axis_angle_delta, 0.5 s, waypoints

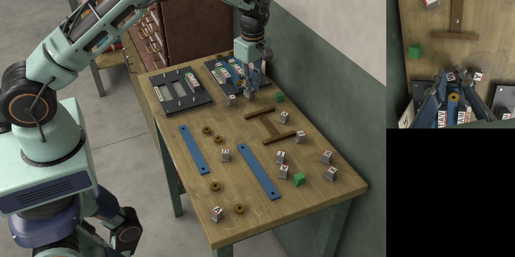R 610 135 910, -1 1 -100, -95 -31 0, 20. Base. Camera 182 -706 1622, 19 71 -68, 94 -34 -9

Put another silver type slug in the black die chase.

position: -4.2 3.8 4.4; rotation: -0.03 0.06 -1.00 3.9; gripper: 1.5
base: 0.0 0.0 0.0
